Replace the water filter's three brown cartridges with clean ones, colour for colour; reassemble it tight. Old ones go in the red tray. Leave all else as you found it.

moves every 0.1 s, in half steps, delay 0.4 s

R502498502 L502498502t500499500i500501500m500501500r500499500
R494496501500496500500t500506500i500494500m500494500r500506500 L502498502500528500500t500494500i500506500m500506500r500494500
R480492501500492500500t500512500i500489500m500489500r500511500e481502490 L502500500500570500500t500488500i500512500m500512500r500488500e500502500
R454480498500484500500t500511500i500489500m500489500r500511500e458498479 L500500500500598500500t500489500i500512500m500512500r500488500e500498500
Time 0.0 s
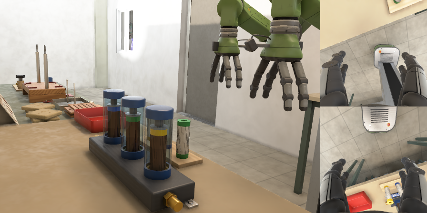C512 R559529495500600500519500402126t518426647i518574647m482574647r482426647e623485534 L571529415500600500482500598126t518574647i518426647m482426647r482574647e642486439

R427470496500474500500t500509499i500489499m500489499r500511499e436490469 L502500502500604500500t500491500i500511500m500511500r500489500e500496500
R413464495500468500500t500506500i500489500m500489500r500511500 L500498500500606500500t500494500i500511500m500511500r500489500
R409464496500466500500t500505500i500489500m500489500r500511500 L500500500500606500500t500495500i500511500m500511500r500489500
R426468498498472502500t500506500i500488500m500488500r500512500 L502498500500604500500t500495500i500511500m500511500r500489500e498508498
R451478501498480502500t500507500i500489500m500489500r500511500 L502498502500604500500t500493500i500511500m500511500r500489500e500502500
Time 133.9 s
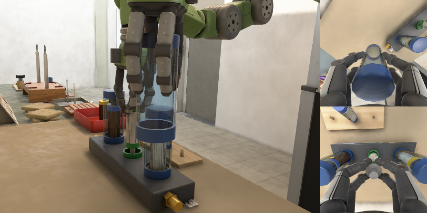C512 R487537409500600500553500415005t519489644i518511644m482510644r482489644e545483461 L501513345500600500521500598036t519526645i518474645m482474645r482526645e568465381

R504540507i501474485m501476487r501526486 Li504553464m504553463r504447462
R504538509i501474486m501476487r501526486 Li504553464m504553463r504447462
R506534509t499516492i500474486 Li504553464m504553463r504447462
R506534509 Li504553464m504553463r504447462
Li504553464m504553463r504447462
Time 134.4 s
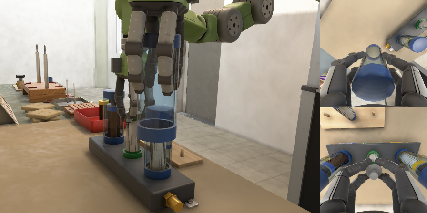C512 R487542409499600499553500415005t519489644i518511644m482510644r482489644e545485461 L501513345500600500521500598036t519526645i518474645m482474645r482526645e568465381

Li504553464m504553463r504447462
Li504553464m504553463r504447462
R506528509 Li504553464m504553463r504447462
R504520507 Li504553464m504553463r504447462
R503512505t499508497i500486494m500487495r500514494 Li504553464m504553463r504447462
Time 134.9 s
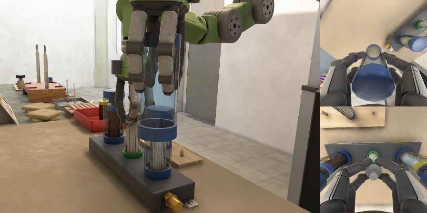C512 R487542409499600499553500415005t519490643i518511644m482510643r482489644e545485462 L501512345500600500521500598036t519526645i518474645m482474645r482526645e568465381

R503504505t499500500i500499500m500499500r500501500 Li504553464m504553463r504447462
R503500503t500499500i500501500m500501500r500499500 Li504553464m504553463r504447462
R503500503t500499500i500501500m500501500r500499500 Li504553464m504553463r504447462
Rt500498500i500502500m500502500r500498500 Li504553464m504553463r504447462
Rt500497500i500503500m500502500r500497500 Li504553464m504553463r504447462
Rt499491501i500509501m500510501r500491501 Li504553464m504553463r504447462
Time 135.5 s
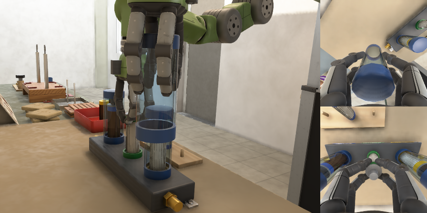C512 R487542409500600500553500415007t519489644i518511644m482511644r482488644e545485461 L501513345500600500521500598036t519526645i518474645m482474645r482526645e568465381

Rt499488502i500512502m500512502r500489502 Li504553464m504553463r504447462
R501490504t499492502m500513503r500490502 Li504553464m504553463r504447462
R501474504i500505501m500506501r500495501 Li504553464m504553463r504447462
R503452503m500501501r500499501 L503490503i504553464m504553463r504447462
R503428503 L501478506i504553464m504553463r504447462
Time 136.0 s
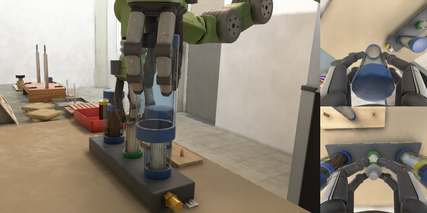C512 R487543410500600500553500415024t519480645i518519645m482519645r482480645e545485461 L501513345500600500521500598036t519526645i518474645m482474645r482526645e568465381

R506426509 L498474519i504553464m504553463r504447462
R515444523 L496478538i504553464m504553463r504447462e494496512
R527468547 L491484561i504553464m504553463r504447462
R541484571 L486490583i504553464m504553463r504447462
R552492587 L483498596i505553464m504553463r504447462e493516532
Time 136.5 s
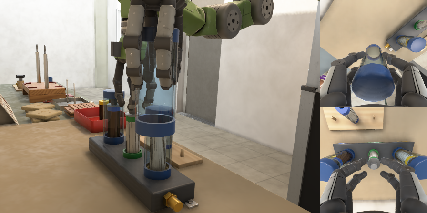C512 R488529410500600500553500415032t519476646i518524646m482524647r482476647e545480461 L500509346500600500521500598036t519526645i518474645m482474645r482526645e568463382

R556494594e528512533 L482498600i505553464m504553463r504447462e489522531
R556494594e521514528 L481498599i505553464m505553463r504447462e489512531
R556496594 L483498596502500500500i505553464m505553463r504447462e491502531
R556496594 L481498597i505553464m505553463r504447462
R556494594 L483498598i505553464m505553463r504447462
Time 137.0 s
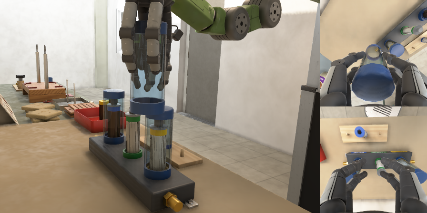C512 R498523429500600500553500415032t519476646i518524646m482524647r482476647e556484475 L496508368500600499521501598036t519526645i518474645m482474645r482526645e568465390

R558496594 L483500598i505553464m505553463r504447462
R558496594 L483498596i505553464m505553463r504447462
R556496592 L484502586i505553464m505553463r504447462
R553496591 L488510564i505553464m505553463r504447462e485508524
R546496576 L493520541i505553464m505553463r504447462e491514514
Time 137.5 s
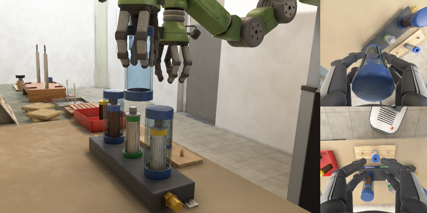C512 R513521454499600499553500415032t519476646i518524646m482524647r482476647e575487492 L491508395500600500521500598036t519526645i518474645m482474645r482526645e565464399

R532498552 L498526519i505553464m505553463r504447462e499512506
R521500528 L501522504i505553464m505553463r505447462
R510500510 Li505553464m505553463r505447462
Re502490502 Li505553464m505553463r505447462e500504500
Li505553464m505553463r505447462
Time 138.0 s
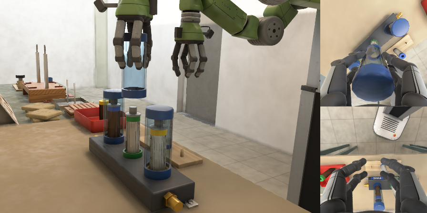C512 R525520475499600499553500415032t519476646i518524646m482524647r482476647e593485501 L487512410501600500521500598036t519526645i518474645m482474645r482526645e562465405

Li505553464m505553463r505447462
Li505553464m505553463r505447462
Li505553464m505553463r505447462
Li505553464m505553463r505447462
R504500499 L503498497i505553464m505553463r505447462
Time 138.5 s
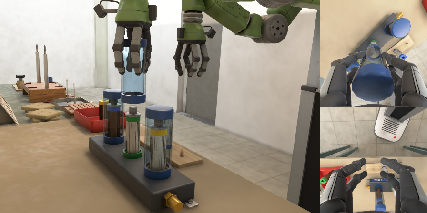C512 R526520476500600500553500415032t519476646i518524646m482524647r482476647e594483501 L487513410500600500521500598036t519526645i518474645m482474645r482526645e563466405

Li505553464m505553463r505447462
R502500500 Li505553464m505553463r505447462
Li505553464m505553463r505447462
Li505553464m505553463r505447462
L502500500i505553464m505553463r505447462
L502512500i505553464m505553463r505447462
L500528500i505553464m505553463r505447462
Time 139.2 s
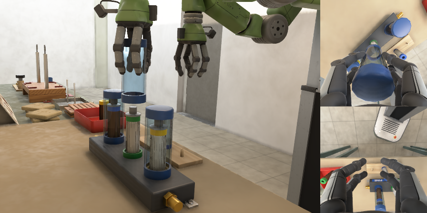C512 R526520476500600500553500415032t519476646i518524646m482524647r482476647e595483501 L487513410500600500521500598036t519526645i518474645m482474645r482526645e563466404

L500548500i505553464m505553463r505447462e500538500
L502564500i505553464m505553463r505447462e502542500
L504572499i505553464m505553463r505447462e506538501
L502568500i505553464m505553463r505447462
L504568501i505553464m505553463r505447462
L502560502i505553464m505553463r505447462
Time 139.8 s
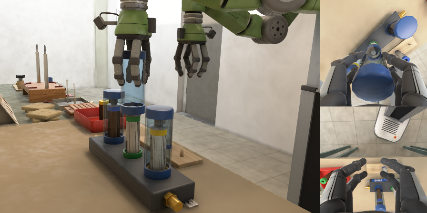C512 R526520476500600500553500415032t519476646i518524646m482524647r482476647e594484501 L487524410501600500521500598036t519526645i518474645m482474645r482526645e563473404

L502546500i505553464m505553463r505447462
L502528500i505553464m505553463r505447462
L504518499i505553464m505553463r505447462
L504512501i505553464m505553463r505447462
L502506502i505553464m505553463r505447462
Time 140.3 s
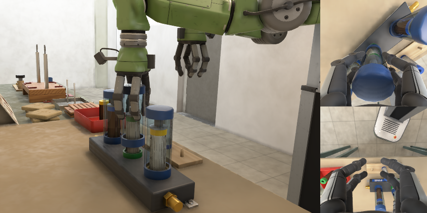C512 R526520476500600500553500415032t519476646i518524646m482524647r482476647e594484501 L487541410501600500521500598036t519526645i518474645m482474645r482526645e564480404

Li505553464m505553463r505446461
Li505553465m505553464r505446462
Li505553465m505553464r505447462
L502500498500508500500i505553465m505553464r505446462
L502500498500546500500i505553465m505553464r505446462
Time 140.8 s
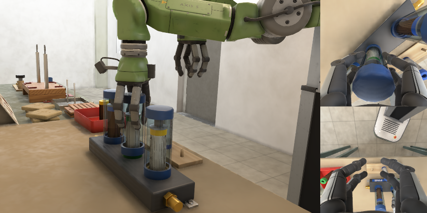C512 R526520476500600500553500415032t519476646i518524646m482524647r482476647e594484501 L487544410500600500521500598036t519526645i518474645m482474645r482526645e564482404

L502500498500586500500i505553465m505553464r505446462
L502500498500606500500i505553465m505553464r505446462
L502500500500612500500i505553465m505553464r505446462
L502500500500612500500i505553465m505553464r505446462
L502500498502612500500i505553464m505553464r505447462
L502500498500612498500i505553464m505553463r505446461
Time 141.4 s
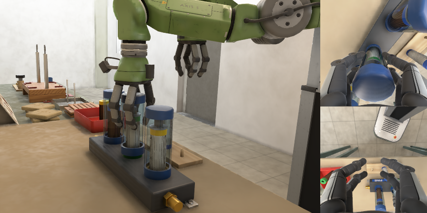C512 R526520477500600500553500415032t519476646i518524646m482524647r482476647e594484501 L487544410500600500560500580036t519526645i518474645m482474645r482526645e564483404

L502500500500612500500i505553465m505553464r505446462
L502500500500610500500i505553465m505553464r505446462
L502500500500610500500i505553465m505553464r505446462
L502500500500610500500i505553464m505553464r505447462
L502500500500612500500i505553464m505553464r505447462
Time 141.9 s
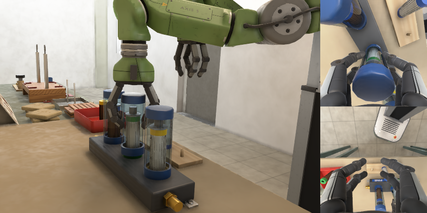C512 R526520477500600500553500415032t519476646i518524646m482524647r482476647e594484501 L487544410500600500599500487036t519526645i518474645m482474645r482526645e564487404

L502500500500610500500i505553464m505553464r505447462
L502500500500610500500i505553464m505553463r505447461
L502500500498612500500i505553464m505553463r505447461
L502500500498612500500i505553465m505553464r505447462
L502500500500610500500i505553465m505553464r505447462
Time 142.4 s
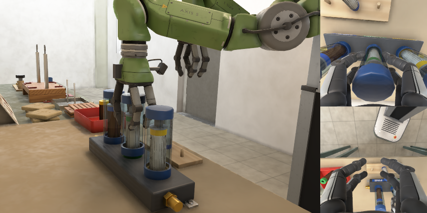C512 R526520476500600500553500415032t519476646i518524646m482524647r482476647e594484501 L487544410500600500538501408036t519526645i518474645m482474645r482526645e564490404

L502500498500610500500i505553465m505553464r505447462
L502500500500610500500i505553464m505553464r505447462
L502500500500612500500i505553464m505553463r505447462
L502500500500612502500i505553464m505553464r505447462
L502502498500606502500t499470487i505544476m505544475r504455474
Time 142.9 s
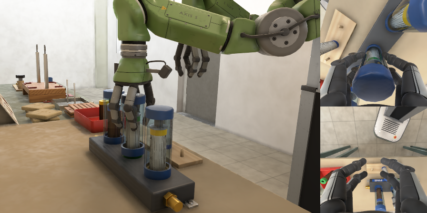C512 R526520476500600500553500415032t519476646i518524646m482524647r482476647e594484501 L487544410500600500439500420036t519526645i518474645m482474645r482526645e563493404

L502502498500584500500t499489497i502517495m502517495r502483495
L502500500500560500500t500501500i500500501m500500501r500500501
L502502500500534500500t500501500i500499500m500499500r500501500
L502502498500512500500t500501500i500499500m500499500r500501500
L502502500500500500500t500502500i500499500m500499500r500501500
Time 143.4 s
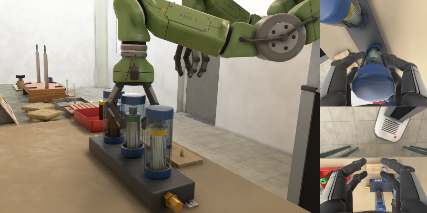C512 R526520477500600500553500415032t519476646i518524646m482524647r482476647e594484501 L487545410500600500400500509036t519526645i518474645m482474645r482526645e563495404

L502502500500486500500t500506500i500495500m500495500r500505500
L502500500500448500500t500509501i500492501m500492501r500509501
L502500500500408500500i500491501m500492501r500509501
L502498500498392502500t500504501i500495501m500495501r500505501
L502498500498390500500i500499500r500501500
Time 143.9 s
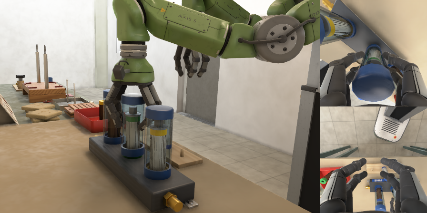C512 R526520476500600500553500415032t519476646i518524646m482524647r482476647e594484501 L487545410501600500404500529043t519529645i518471646m482471646r482529646e563495404

L502498500500390500500
L502498500500388500500
L502498500500388500500
L502498500500390500500
L502500500500390500500
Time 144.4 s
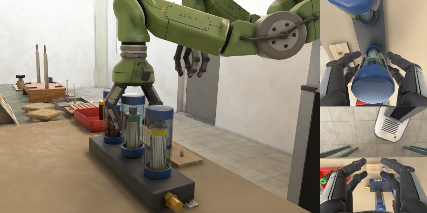C512 R526520476500600500553500415032t519476646i518524646m482524647r482476647e594484501 L487545410500600500416500445059t519537647i518463646m482463647r482537647e563492404

L502498500500390500500
L502498502500390500500
L502498502500390500500
L502498500498390500500
L502498500498390500500
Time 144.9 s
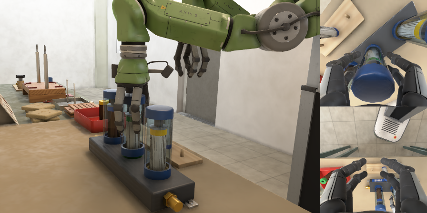C512 R526520476500600500553500415032t519476646i518524646m482524647r482476647e594484501 L487545410500600500506500400058t519537647i518463646m482463647r482537647e564488404

L502498500500390502500
L502498500500390502500
L502498500500390500500
L502498500500390500500
L502498500500388500500
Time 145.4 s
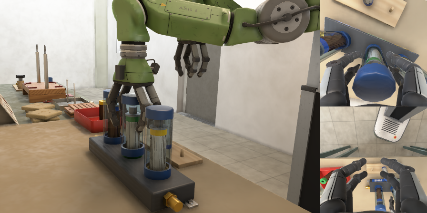C512 R526520476500600500553500415032t519476646i518524646m482524647r482476647e594484501 L487545410500600500590500455058t519537647i518463646m482463647r482537647e564484404

L502500500500388500500
L504500499500390500500
L504498499500394500500
L502498500500418500500
L502498500498448500500t499497500i500503500m500503500r500497500
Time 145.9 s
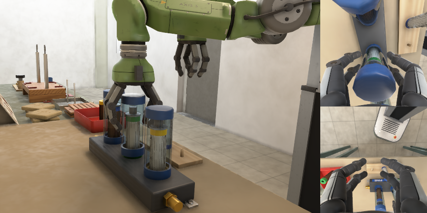C512 R526520476500600500553500415032t519476646i518524646m482524647r482476647e594484501 L487545410500600500583500556058t519537647i518463646m482463647r482537647e564479404

L502498502498472500500t499492500i500508500m500509500r500492500
L502498502500488502500t500488500i500512500m500512500r500488500
Lt500494499i500508499m500509498r500491498
Lt500480494i500528491m500528490r500471490
Lt500466484i500547475m500547474r500453474
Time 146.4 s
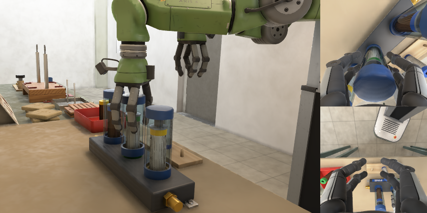C512 R526520476500600500553500415032t519476646i518524646m482524647r482476647e594484501 L487545410501600500523500597056t518536647i518464646m482464647r482536647e564476405

Lt500458476i500556462m500556462r500444462
hold
Lt499460477i500554463m500554463r500446463
L500494500t499461478
L500494498500500500500
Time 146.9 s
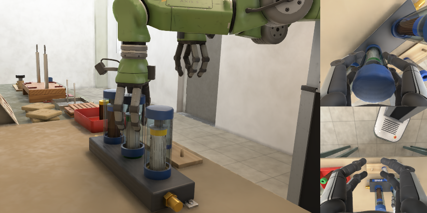C512 R526520476500600500553500415032t519476646i518524646m482524647r482476647e594484501 L487545410500600500521500598037t519526646i518474645m482474645r482526645e564476404

hold
hold
L500494500500546500500
L500494500500592500500
L500494500502610500500
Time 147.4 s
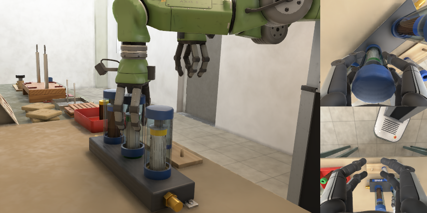C512 R526520476500600500553500415032t519476646i518524646m482524647r482476647e594484501 L487545410500600500521500598036t520525645i518474645m482474645r482526645e564476404

L500494500502612500500
L500494500500612502500
L500494500500610502500
L500494500500610500500
Re498498500 L500494500500610500500e496518499
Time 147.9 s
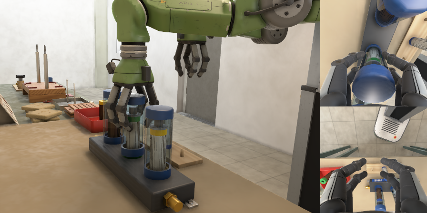C512 R526520476500600500553500415032t519476646i518524646m482524647r482476647e594484501 L487545410501600500583499557036t520525645i518474645m482474645r482526645e564478404

L500494500502610500500
L500494500502612500500
L500494500500612500500
L500494500500612500500t498461478i501554463m501553464r501446464
L502494500500610500500
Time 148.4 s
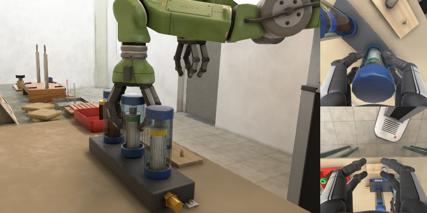C512 R526520476500600500553500415032t519476646i518524646m482524647r482476647e594484501 L487545410500600500590500457036t520525645i518474645m482474645r482526645e564483404

L502494500500610500500
L500494500500610500500
L500494500500610500500
L502494500500612500500
L500494500500612500500i501554463m501554464r501447464
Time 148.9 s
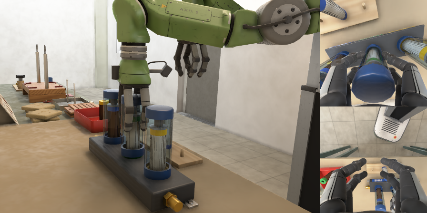C512 R526520476500600500553500415032t519476646i518524646m482524647r482476647e594484501 L487545410500600500508500400036t519525645i518474645m482474645r482526645e564487404

L500494500500610500500i501554463m501554464r501447464
L502494500500610502500i501554463m501554464r501447464
L502494500500610502500i501554463m501554464r501447464
L502494500500606500500t499469485i501545475m501544476r501456476
L500494500500586500500t500489497i501518495m501517495r501483495
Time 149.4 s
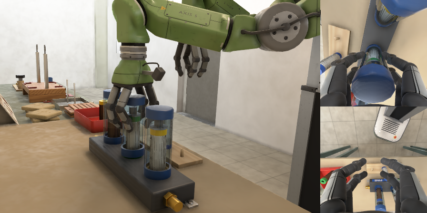C512 R526520476500600500553500415032t519476646i518524646m482524647r482476647e594484501 L487545410501600500418500443036t519525645i518474645m482474645r482526645e564490404

L502494500500560500500t500501500i500500501m500500501r500500501
L502494500500534500500i500499500m500499500r500501500
Lt500502500r500501500
L502498498500498500500i500500499m500499499r500501499
L502498500500486500500t500506500i500496499m500495499r500505499
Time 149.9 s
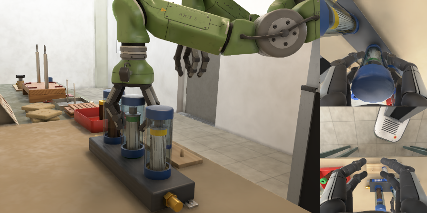C512 R526520476500600500553500415032t519476646i518524646m482524647r482476647e594484501 L487545410500600500403500525039t520526645i518472646m482472646r482527646e563492404

L502498500500448500500t499508501i500493500m500492500r500509500
L502498500500410500500i500491500m500492500r500509500
L504500499498394500500i500495501m500496501r500505501
L504500499498390500500
L502500502500390500500t500501500i500501500
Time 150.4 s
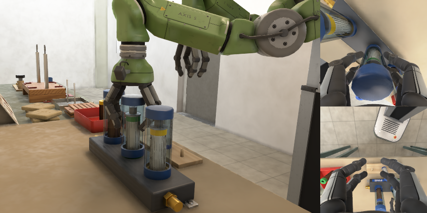C512 R526520476500600500553500415032t519476646i518524646m482524647r482476647e594484501 L487545410500600500401500513050t520533646i518467646m482467646r482532646e563492404

L502498500500390500500i500501500m500501500
L504498499500390500500
L504498499500390500500
L502498500500388500500
L502498500500388500500
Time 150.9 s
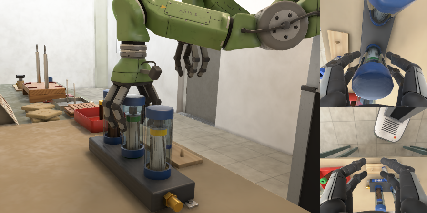C512 R526520476500600500553500415032t519476646i518524646m482524647r482476647e594484501 L487545410500600500438500422058t519536646i518463646m482462647r482537647e564488404

L502498500500390500500
L502498500500390500500
L502498500500390500500
L502498502500390500500
L502498500500390500500
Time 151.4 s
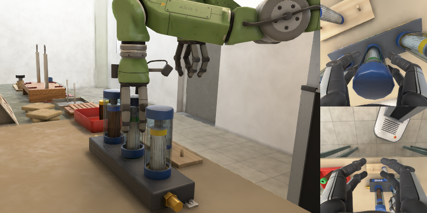C512 R526520476500600500553500415032t519476646i518524646m482524647r482476647e594484501 L487545410500600500537500407058t519537646i518463646m482463647r482537647e564483404

L502498500500388500500
L502498500498388500500
L502498500498390500500
L502498502500390502500
L504498499500390502500
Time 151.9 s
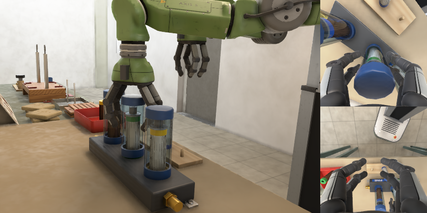C512 R526520476500600500553500415032t519476646i518524646m482524647r482476647e594484501 L487544410501600500599500486058t519537646i518463646m482463647r482537647e564478404

L502498500500390500500
L502498500500394500500
L502498500500420500500
L502500500500448500500t500497500i500503500m500503500r500497500
L502498500500472500500t500492500i500508500m500508500r500492500
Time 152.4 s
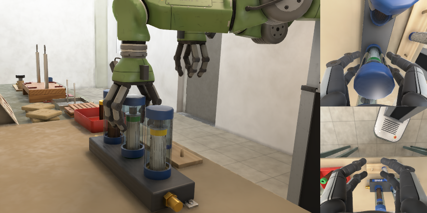C512 R526520476500600500553500415032t519476646i518524646m482524647r482476647e594484501 L487544410500600500562500579058t519537646i518463646m482463647r482537647e564474404

L502498500500488500500t500488500i500512500m500512500r500488500
Lt500496499i500507499m500507499r500493499
Lt500482494i500527491m500527491r500473491
Lt500467485i500545477m500546476r500453476
L502498500t500458477i500555463m500556462r500443462
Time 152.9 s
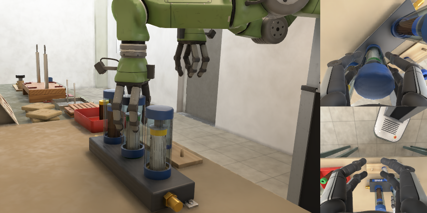C512 R526520476500600500553500415032t519476646i518524646m482524647r482476647e594484501 L487544410500600500521500598045t519530646i518469647m482469647r482531647e563471404

Lt499460478i500553465m500554463
hold
L502496500500524500500
L502496502500570500500t498462479
L502496502500600502500
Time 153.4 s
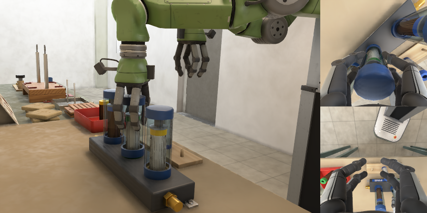C512 R526520476500600500553500415032t519476646i518524646m482524647r482476647e594484501 L487545410500600500521500598034t520525645i518475645m482474645r482527646e563472404

L502496502500610502500
L502496502500610500500
L502496502500612500500
L502496502502612500500
L502496502502610500500
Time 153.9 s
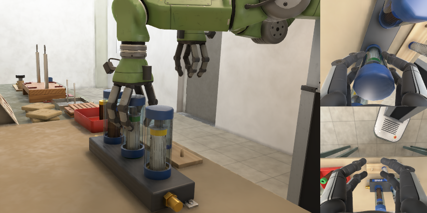C512 R526520476500600500553500415032t519476646i518524646m482524647r482476647e594484501 L487545410500600500576500565034t520524645i518475645m482474645r482527646e564474405

L503496503500610500500
L503496503500612500500
L504496501502610500500
L504496501502610500500
L504496501500612500500
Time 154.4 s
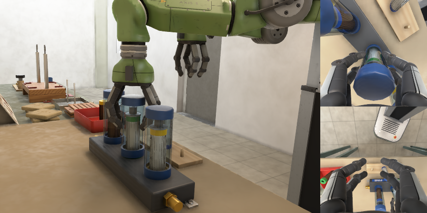C512 R526520476500600500553500415032t519476646i518524646m482524647r482476647e594484501 L487545410500600500594500467034t520524645i518475645m482474645r482527646e564478405

L504496501500610500500
L504496501500610500500
L504496501500610500500
L504496501500610500500
L504496501500610500500
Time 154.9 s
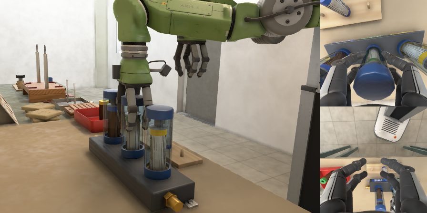C512 R526520476500600500553500415032t519476646i518524646m482524647r482476647e594484501 L487545410500600500518500402034t520524645i518475645m482474645r482527646e565482405

L504496501500612500500
L504496499500612498500i501552465m501554464r501445463
L504496499500610498500i501552465m501554464r501445463
L504496499500610500500i501552465m501554464r501445463
L504496499500598500500t498479492i501531487m501532487r501467487
